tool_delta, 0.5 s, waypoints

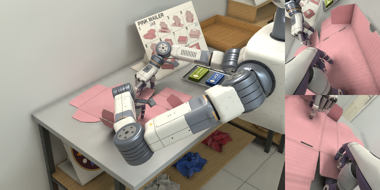R 6 962 1501, -11 99 -9, -75 -14 -65, 27, tips 16 18 106, 16 77 108, 6 44 75, -10 40 66, -21 39 59. L -19 950 1274, 0 100 1, -35 1 -94, 50, tips 16 -1 124, 16 -87 126, 6 -44 72, -10 -40 64, -21 -39 58. Base. Camera 967, 0 54 84, 100 0 0

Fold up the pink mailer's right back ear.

R512568469500500500501t500499500i500500499m500500499r500500500l500500500 L501503518499501500497t500496500i500499499m500500499r500500500l501501499 B500500500
